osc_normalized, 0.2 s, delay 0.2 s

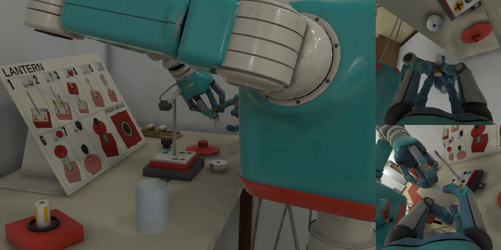R 335 -141 141, 26 95 -18, -3 -18 -98, 6, tips 0 23 85, 20 0 124, 0 43 123, -20 0 123. L 341 -83 151, -20 -62 -76, 87 25 -43, 11, tips 0 12 123, 13 0 123, 0 -12 123, -11 0 123. Base. Camera -192 752 357, 57 -78 -24, -81 -59 0

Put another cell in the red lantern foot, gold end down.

[0.278, -0.043, -0.082, -0.227, -0.318, 0.117, 0.90, 0.000, 0.000, 0.000, 0.000, 0.000, 0.000, 0.000, 0.000, 0.000, 0.000, 0.000, 0.000, 0.040, -0.003, 0.095, 0.060, -0.184, -0.352, 1.00, 0.000, 0.000, 0.000, 0.000, 0.000, 0.000, 0.000, 0.000, 0.000, 0.000, 0.000, 0.000, 0.000, 0.000, 0.000]
